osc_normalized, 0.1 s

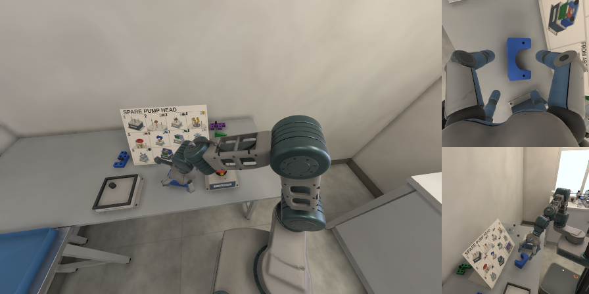R 311 416 957, 20 34 -92, 74 -67 -8, 111, tips 0 -65 157, 64 0 158, 0 65 157, -64 0 158. Base. Head 12 49. Camera 16 178 1540, 65 13 -75, 20 -98 0

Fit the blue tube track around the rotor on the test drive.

[0.043, 0.069, -0.048, -0.141, 0.081, 0.001, -0.38, 0.000, 0.000, 0.000, 0.000, 0.000, 0.000, 0.000, 0.000, 0.000, 0.000, 0.000, 0.000, 0.000, 0.000, 0.000, 0.000, 0.000]
